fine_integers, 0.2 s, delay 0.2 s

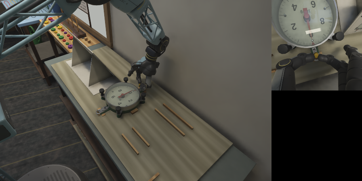R 764 -16 63, -21 15 -97, 28 96 9, 7, tips 0 -18 158, 30 95 176, 0 13 161, -30 95 176. Camera 268 -573 722, 46 56 -69, 78 -63 1
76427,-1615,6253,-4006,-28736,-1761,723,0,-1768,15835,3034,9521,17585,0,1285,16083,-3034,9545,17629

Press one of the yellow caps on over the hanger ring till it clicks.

76599,-1663,5334,-4015,-28832,-1746,0,0,-625,15177,3034,9558,17570,0,-705,14777,-3034,9536,17636
